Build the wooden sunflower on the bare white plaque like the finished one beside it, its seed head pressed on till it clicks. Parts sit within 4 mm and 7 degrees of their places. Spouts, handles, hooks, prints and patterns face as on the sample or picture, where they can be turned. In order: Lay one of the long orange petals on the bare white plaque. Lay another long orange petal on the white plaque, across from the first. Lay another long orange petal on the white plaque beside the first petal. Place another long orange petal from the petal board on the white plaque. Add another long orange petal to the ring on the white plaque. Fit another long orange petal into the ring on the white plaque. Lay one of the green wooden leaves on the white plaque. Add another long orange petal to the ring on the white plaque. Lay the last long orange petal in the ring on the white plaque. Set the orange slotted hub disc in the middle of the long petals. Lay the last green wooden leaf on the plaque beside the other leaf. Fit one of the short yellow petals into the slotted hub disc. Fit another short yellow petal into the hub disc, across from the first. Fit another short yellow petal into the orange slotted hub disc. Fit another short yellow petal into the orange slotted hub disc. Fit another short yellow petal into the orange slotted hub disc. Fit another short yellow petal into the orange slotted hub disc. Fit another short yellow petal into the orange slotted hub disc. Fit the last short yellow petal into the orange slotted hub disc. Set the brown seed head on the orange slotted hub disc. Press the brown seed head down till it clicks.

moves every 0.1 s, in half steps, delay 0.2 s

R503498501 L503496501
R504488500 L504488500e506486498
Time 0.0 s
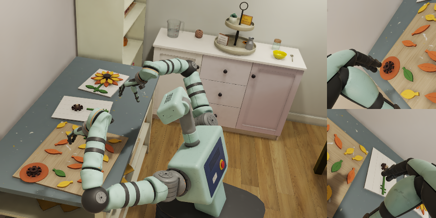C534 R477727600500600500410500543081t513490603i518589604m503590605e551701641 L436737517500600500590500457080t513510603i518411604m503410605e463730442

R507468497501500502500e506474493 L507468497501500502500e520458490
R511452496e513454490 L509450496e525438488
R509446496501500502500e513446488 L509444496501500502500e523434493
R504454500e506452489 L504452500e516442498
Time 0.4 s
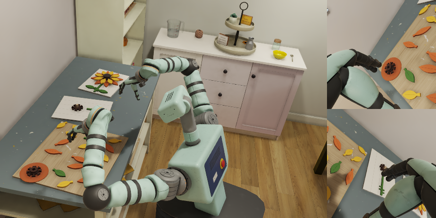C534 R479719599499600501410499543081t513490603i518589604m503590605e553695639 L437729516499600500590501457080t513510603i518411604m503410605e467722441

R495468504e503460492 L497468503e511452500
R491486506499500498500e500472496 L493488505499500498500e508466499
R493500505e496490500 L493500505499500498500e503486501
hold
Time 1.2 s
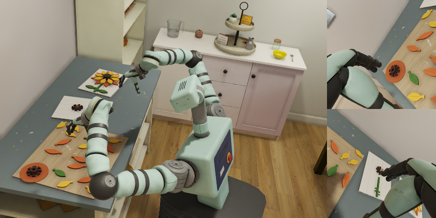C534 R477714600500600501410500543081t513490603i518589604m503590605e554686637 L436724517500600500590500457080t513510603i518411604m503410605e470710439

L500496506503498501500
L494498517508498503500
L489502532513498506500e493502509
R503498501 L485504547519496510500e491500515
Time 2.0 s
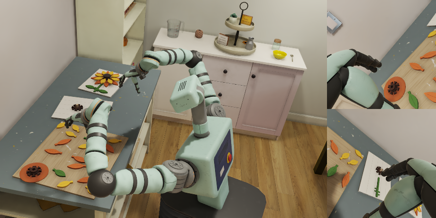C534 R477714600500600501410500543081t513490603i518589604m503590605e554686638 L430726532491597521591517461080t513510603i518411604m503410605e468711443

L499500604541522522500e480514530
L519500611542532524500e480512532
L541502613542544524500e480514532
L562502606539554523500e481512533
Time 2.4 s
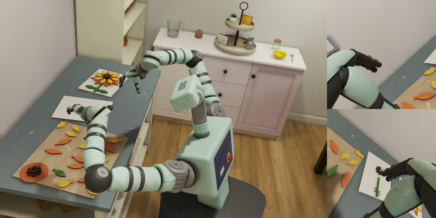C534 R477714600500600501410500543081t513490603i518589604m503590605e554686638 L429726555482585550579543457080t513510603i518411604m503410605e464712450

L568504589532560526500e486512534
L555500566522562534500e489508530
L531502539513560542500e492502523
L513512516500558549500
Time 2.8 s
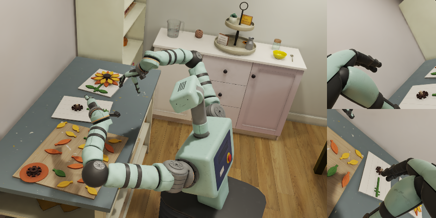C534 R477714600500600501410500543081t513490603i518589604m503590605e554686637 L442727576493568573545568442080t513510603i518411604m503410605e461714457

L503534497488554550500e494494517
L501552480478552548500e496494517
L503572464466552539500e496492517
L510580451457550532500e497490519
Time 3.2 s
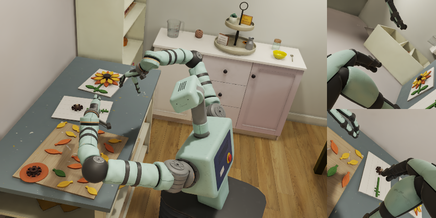C534 R477714600500600501410500543081t513490603i518589604m503590605e554687638 L443735576498572570491569429080t513510603i518411604m503410605e460712460

L517584439450546525500e497490520
L516582433447542517500e497492520
L511572431446534511500e497492520
L505558433449526508500e499492518
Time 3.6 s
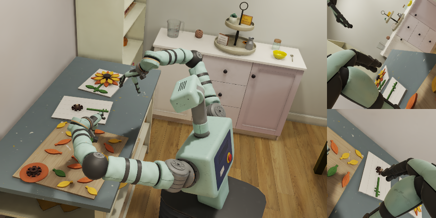C534 R478714600500600501410500543081t513490603i518589604m503590605e555686638 L445754563502591541452537420080t513510603i518411604m503410605e460710462

L503542438457520506500e499492518
L502530447465514505500e497498514
L501520461473508502500
L499508477483504500500
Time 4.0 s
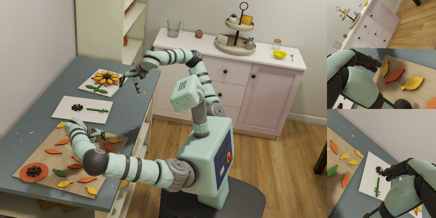C534 R478714600500600501410500543081t513490603i518589604m503590605e555686638 L445765548501600509439508421080t513510603i518411604m503410605e461708464

L501500491492502501500
hold
hold
hold
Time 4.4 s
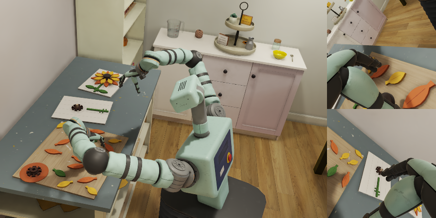C534 R478714600500600501410500543081t513490603i518589604m503590605e555686638 L445767545501600501437501422080t513510603i518411604m503410605e461708465

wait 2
L504494499
hold
L504496500
hold
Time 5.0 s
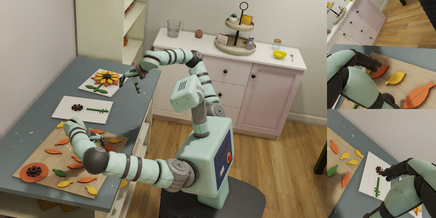C534 R477714600500600501410500543081t513490603i518589604m503590605e555686638 L445766545501600501437501422080t513510603i518411604m503410605e461707465

hold
L502510499t500497501i500503501m500504500
L502524499t500491501i500509501m500509500
L502536499t500488501i500511501m500512500
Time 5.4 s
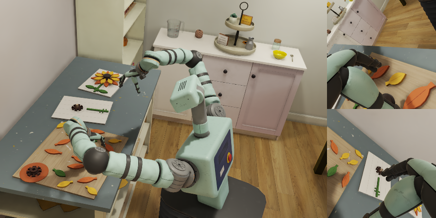C534 R478714600500600501410500543081t513490603i518589604m503590605e555686638 L445768545501600501437501422080t513510603i518412604m503411605e461708465

L501546497t500488500i500512500m500512500
L504548499t500489500i500510500m500512500
L504548499t500489500i500511500m500512500
L502548499t500496500i500501500m500501500
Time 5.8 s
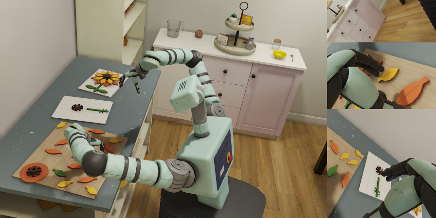C534 R477714600500600501410500543081t513490603i518589604m503590605e555686638 L445779545501600501437501422053t513494605i518428606m504428605e459712465

L502544499t500492500i500504500m500502500
L502526499t500497500i500503500m500503500
Li500503500m500503500
Lt500491499i500507499m500505499
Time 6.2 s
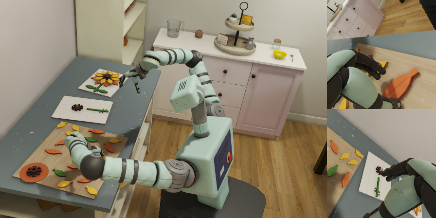C534 R477714600500600501410500543081t513490603i518589604m503590605e555686638 L445787545501600501437501422042t513487605i518433606m504432605e457717466

Lt500499500i500502500m500501500
L504498499t500502500i500499500
L504506499i500498500
L502512499i500499500
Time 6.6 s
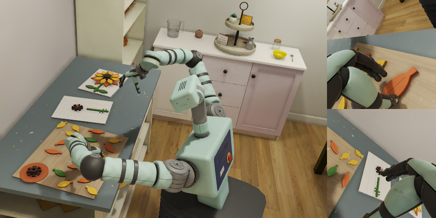C534 R478714600500600501410500543081t513490603i518589604m503590605e555686638 L445787544501600501437501422038t513485605i518435605m504434605e457717466

L502514499t500501500
L502512499t500497500i500503500m500503500
L502508499t500495500i500505500m500505500
L502504499t500495500i500505500m500505500
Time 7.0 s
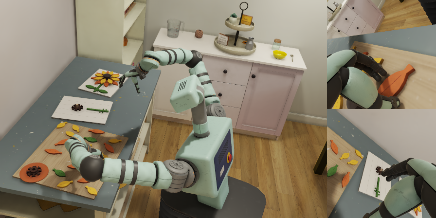C534 R477714600500600501410500543081t513490603i518589604m503590605e555686638 L445791544501600501437501422038t513486605i518435605m504435605e457719467

Lt500495500i500505500m500505500
Lt500495500i500505500m500505500
Lt500494500i500505500m500505500
Lt500499500i500501500m500505500
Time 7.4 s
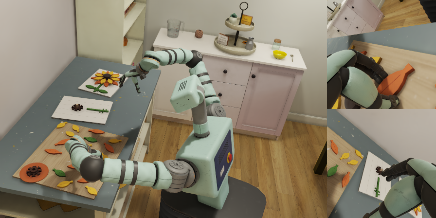C534 R478714600500600501410500543081t513490603i518589604m503590605e555686638 L445791544501600501437501422030t513484605i518442606m504442605e457719467

Lt500497500i500502500m500501500
Lt500491498i500505499m500501499
L502500499t501485497i500508498m500503499
L502490499t501481496i500510497m500505498
L504476499
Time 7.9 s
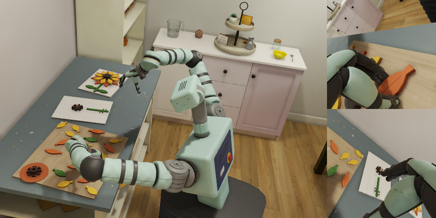C534 R478714600500600501410500543081t513490603i518589604m503590605e554686638 L445791544501600501437501422027t513484605i518444606m504444605e457719467

L504458499501500502500i499511497m500506498
L504444499
L504444500
L503452501
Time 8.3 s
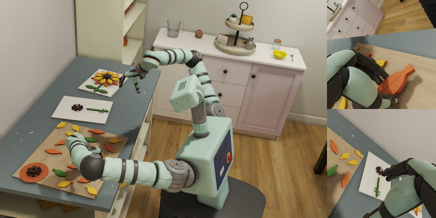C534 R477714600500600501410500543081t513490603i518589604m503590605e555686638 L445783544500600501437501422026t513483605i518444605m503444605e458715465

L502472499
L500488500
L502496499
hold
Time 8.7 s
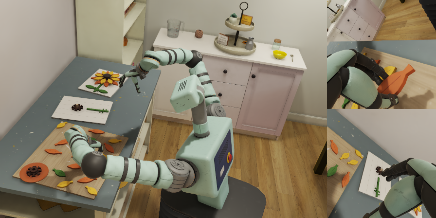C534 R477714600500600501410500543081t513490603i518589604m503590605e555686638 L445777544500600501437501422026t513483605i518444605m503444605e459712465

hold
hold
B501499500
B503494498
B507487496
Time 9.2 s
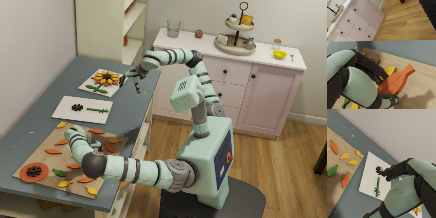C534 R478714600500600501410500543081t513490603i518589604m503590605e554686638 L445777545500600501437501422026t513483605i518444605m503444605e459712465

B511481495
B515475493
B519468491
B522463490
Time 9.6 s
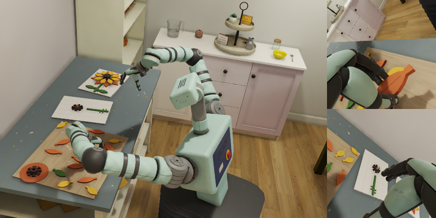C534 R478714613500600501411500545081t513490603i518589604m503590605e556686647 L445777558500600501436501424026t513483605i518444605m503444605e457713476

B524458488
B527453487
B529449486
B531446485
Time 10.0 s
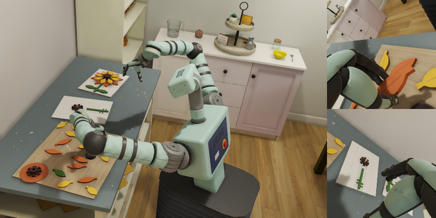C534 R480714635500600501412500548081t513490603i518589604m503590605e559686669 L445777581500600501433501426026t513483605i518444605m503444605e454713502

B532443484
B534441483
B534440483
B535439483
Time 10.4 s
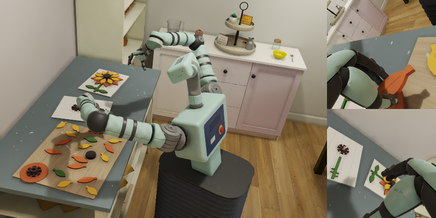C534 R484714669500600501415500552081t513490603i518589604m503590605e564686699 L446777617500600501430501429026t513483605i518444605m503444605e452713537

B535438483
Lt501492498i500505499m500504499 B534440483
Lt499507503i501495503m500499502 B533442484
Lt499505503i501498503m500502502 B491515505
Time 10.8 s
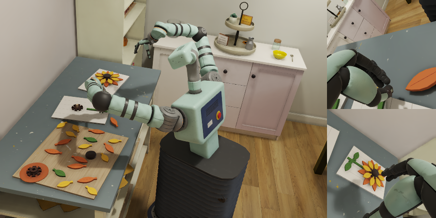C534 R490714706500600501418500557081t513490603i518589604m503590605e572686731 L450777656500600501426501433001t514466601i517455603m503450603e451712575

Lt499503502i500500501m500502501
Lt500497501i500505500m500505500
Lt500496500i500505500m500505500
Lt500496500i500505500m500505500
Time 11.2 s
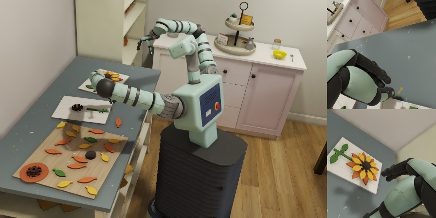C534 R488714703501600501418500557081t513490603i518589604m503590605e569683725 L448778654500600501425501433005t513470604i518454605m503452605e450712567

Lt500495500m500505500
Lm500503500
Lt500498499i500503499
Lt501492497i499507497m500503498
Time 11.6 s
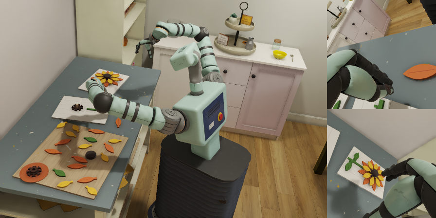C534 R491715703500600499417501556081t513490603i518589604m503590605e572687726 L451778651500600499427500432000t513466605i518457606m503458605e452713570

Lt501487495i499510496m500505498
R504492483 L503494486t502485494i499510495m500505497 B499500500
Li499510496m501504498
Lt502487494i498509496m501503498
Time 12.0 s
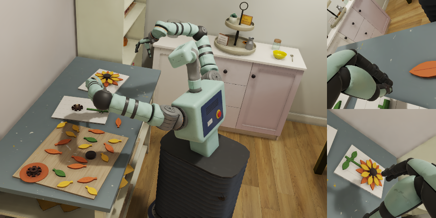C534 R490714699501600501417500556081t513490603i518589604m503590605e572686726 L450777648500600502427501432000t512463604i519459605m503461604e452712569

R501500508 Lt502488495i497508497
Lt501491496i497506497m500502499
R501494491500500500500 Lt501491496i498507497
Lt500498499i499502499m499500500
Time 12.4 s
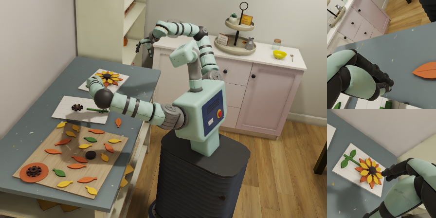C534 R490715701500600500417500556081t513490603i518589604m503590605e572686727 L450778651500600501427501432000t512463603i519459605m504460604e452713570

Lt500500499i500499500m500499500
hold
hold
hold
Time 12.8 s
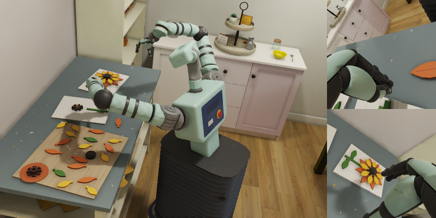C534 R490714701500600500417500556081t513490603i518589604m503590605e572686727 L450777650500600501427501432000t511466603i518460605m503459604e452713569

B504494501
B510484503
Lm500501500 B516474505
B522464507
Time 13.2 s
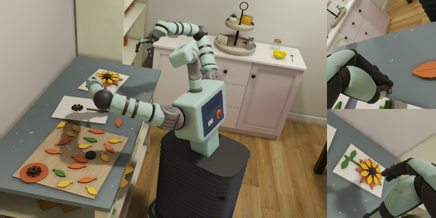C534 R489714702500600501417500556081t513490603i518589604m503590605e571686730 L450777652500600502427501432000t511466603i518460605m504459604e452713573

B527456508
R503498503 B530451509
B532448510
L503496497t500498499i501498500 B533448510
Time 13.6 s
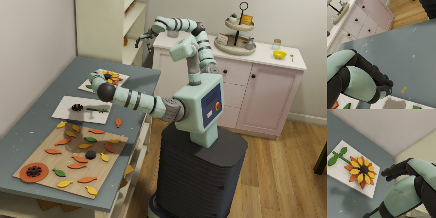C534 R488714724500600500416500554081t513490603i518589604m503590605e569686752 L449778672500600501428501430000t511466603i518460605m503459605e454713592

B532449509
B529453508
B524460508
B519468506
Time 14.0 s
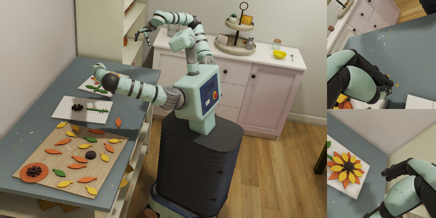C534 R485715748500600500414500551081t513490603i518589604m503590605e566686778 L448778695500600501431501428000t511466603i519460605m503460605e455713614

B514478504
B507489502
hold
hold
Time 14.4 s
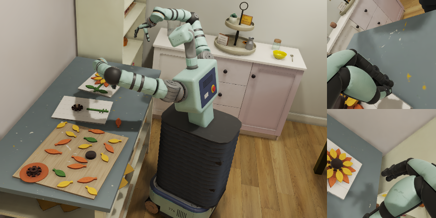C534 R484714759500600500413500550081t513490603i518589604m503590605e564686789 L448777705500600501431500427000t511466603i519460605m503460605e456712624

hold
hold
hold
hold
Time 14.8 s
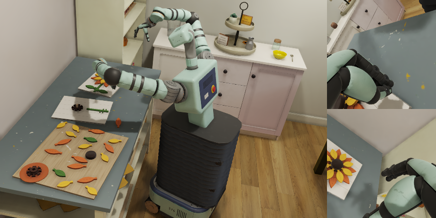C534 R484714757500600500413500550081t513490603i518589604m503590605e564686789 L448777704500600501432501427000t511466603i519460605m503460605e456713624

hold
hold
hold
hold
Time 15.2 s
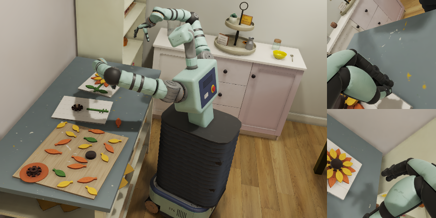C534 R484714758500600500413500550081t513490603i518589604m503590605e564686789 L448777704500600501432501427000t511466603i519460605m503460605e456713624

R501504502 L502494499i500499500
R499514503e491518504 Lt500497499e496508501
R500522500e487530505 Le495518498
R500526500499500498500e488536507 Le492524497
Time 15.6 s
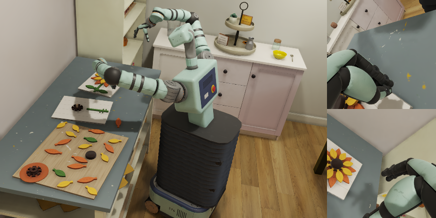C534 R484717758500600500413500550081t513490603i518589604m503590605e563687790 L448777704500600501431501427000t511466603i519461605m503460605e456713624

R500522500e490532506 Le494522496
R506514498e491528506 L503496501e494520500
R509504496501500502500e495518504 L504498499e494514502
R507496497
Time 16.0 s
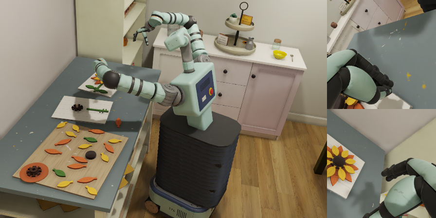C534 R483722758501600500413501550081t513490603i518589604m503590605e562694791 L447777705500600501432501427000t511466603i519461605m503460605e454717622

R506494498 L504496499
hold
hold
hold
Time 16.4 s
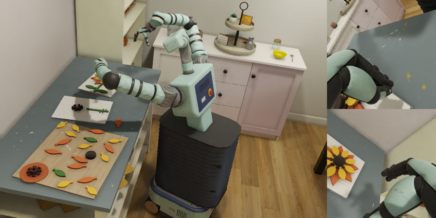C534 R484722758500600500413500550081t513490603i518589604m503590605e562695791 L448777704500600501431501427000t511466603i519461605m503460605e454718622

L505498485500504500500t500499500i500497501m500499500
L509500468500510500500t500507501i501490502m500491501
L514502449500516500500t500517501i501479502m499480502
L517504431500522500500t501521501i502475501m500479501
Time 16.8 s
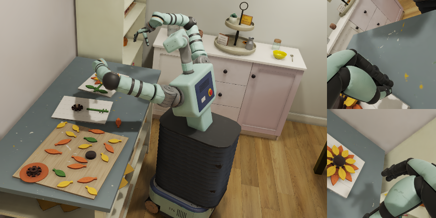C534 R484722758501600500413500550081t513490603i518589604m503590605e562695791 L448778701500600501429501430000t511467603i519458605m503457605e455718619

L519506415500528500500i500482499m500485499
L522506405499530498500i499490499m500492499
L523506402497532499500t500503500i498497499
L523506402497532499500
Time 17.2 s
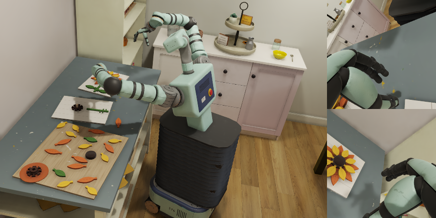C534 R484722758501600500413500550081t513490603i518589604m503590605e562695791 L452779683500600502417501445039t512487604i519435606m503436605e459719607

L523506402497532499500
L523506402497532499500t501499500
L523506402497532499500
L524506404497530499500
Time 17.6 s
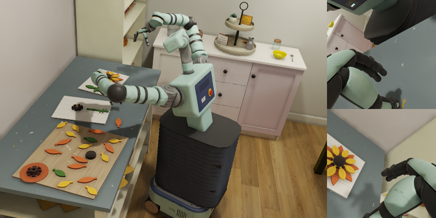C534 R484722758501600500413500550081t513490603i518589604m503590605e562695791 L457782659501600501405501469040t512488604i518434606m503435605e466720593

L521506418497526499500
L517506435497522499500
L512504454498516501500
L508504471498510501500
